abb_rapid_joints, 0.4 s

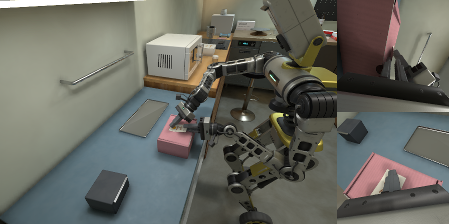R joints 76 8 -91 84 38 -58 -120, 552 104 103, 62 35 -70, 49 -87 0, 0. L joints -8 7 -22 123 -24 -36 -64, 479 114 103, 98 -13 -17, 17 -3 98, 12. Torso joints 342. Base. Camera 456 746 651, 14 -80 -58, -99 -16 -2
T_ROB_R: MoveAbsJ [75.7,8.1,-90.6,84.5,37.6,-58.1,-119.6], vmax, fine, tool0;
T_ROB_R: g_MoveTo 0.0;
T_ROB_L: MoveAbsJ [-8.5,7.1,-21.6,122.6,-24.1,-35.8,-64.0], vmax, fine, tool0;
T_ROB_L: g_MoveTo 12.0;
Set_torso [342.2];
Set_base [0.0,0.0,0.0];

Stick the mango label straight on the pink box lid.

T_ROB_R: MoveAbsJ [75.5,8.0,-90.7,84.0,38.0,-58.0,-119.8], vmax, fine, tool0;
T_ROB_L: MoveAbsJ [-8.6,7.3,-21.9,123.6,-23.9,-36.7,-64.3], vmax, fine, tool0;
T_ROB_L: g_MoveTo 12.1;
Set_base [0.1,0.1,0.0];
